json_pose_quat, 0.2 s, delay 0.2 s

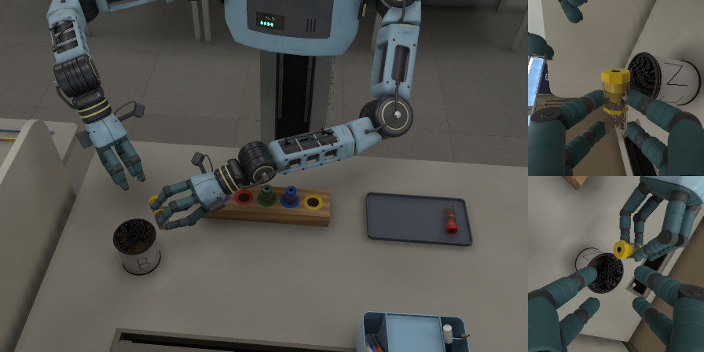R 543 -255 215, 33 41 -85, 59 62 52, 36, tips 18 -26 131, 19 26 131, -19 26 131, -19 -26 131. L 581 -175 155, 50 -79 -36, -33 20 -92, 17, tips 19 16 130, 19 -17 131, -19 -17 131, -19 16 130. Base. Camera 1200 158 1052, -64 -13 -75, -20 98 0
{"right": {"position": [0.543, -0.255, 0.215], "rotation": [0.080, 0.352, 0.896, 0.260], "gripper": 0.036, "thumb": [0.018, -0.026, 0.131], "index": [0.019, 0.026, 0.131], "middle": [-0.019, 0.026, 0.131], "ring": [-0.019, -0.026, 0.131]}, "left": {"position": [0.581, -0.175, 0.155], "rotation": [0.111, -0.296, 0.768, -0.557], "gripper": 0.017, "thumb": [0.019, 0.016, 0.130], "index": [0.019, -0.017, 0.131], "middle": [-0.019, -0.017, 0.131], "ring": [-0.019, 0.016, 0.130]}, "base": [0.000, 0.000, 0.000]}

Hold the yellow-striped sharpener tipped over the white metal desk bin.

{"right": {"position": [0.563, -0.281, 0.224], "rotation": [0.072, 0.402, 0.861, 0.303], "middle": [-0.019, 0.025, 0.130], "ring": [-0.019, -0.025, 0.131]}, "left": {"position": [0.620, -0.235, 0.155], "rotation": [0.205, -0.226, 0.749, -0.588], "gripper": 0.002, "thumb": [0.019, -0.016, 0.109], "index": [0.019, 0.030, 0.091], "middle": [-0.019, 0.030, 0.092], "ring": [-0.019, -0.031, 0.092]}}
